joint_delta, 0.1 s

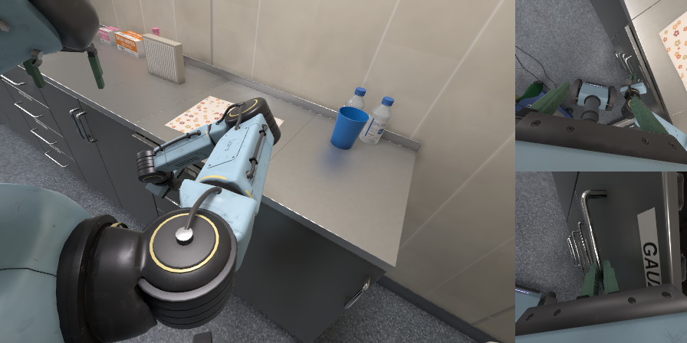R joints 90 29 -124 104 48 -67 46, 494 -180 40, 47 -19 -86, 62 -62 48, 10. L joints 116 3 -101 56 -63 98 -128, 516 15 386, 0 0 -100, 0 -100 0, 110. Torso joints 222. Camera -108 -254 656, 70 -24 -67, -22 -97 12

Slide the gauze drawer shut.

R502507502487503507490496 L500501500502500499501500
